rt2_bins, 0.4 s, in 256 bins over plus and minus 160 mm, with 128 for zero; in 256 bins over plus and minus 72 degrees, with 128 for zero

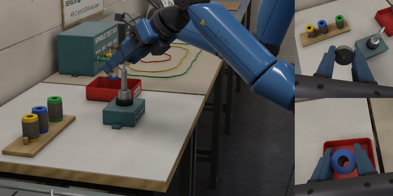R 613 -415 100, 72 -7 -69, -10 -99 0, 41. L 517 -56 217, 64 -40 -65, -63 -76 -16, 34. Camera 410 1070 490, 5 -95 -32, -100 -5 0

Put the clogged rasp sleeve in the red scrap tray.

0 128 128 96 128 128 128 179 128 128 128 128 128 128 191
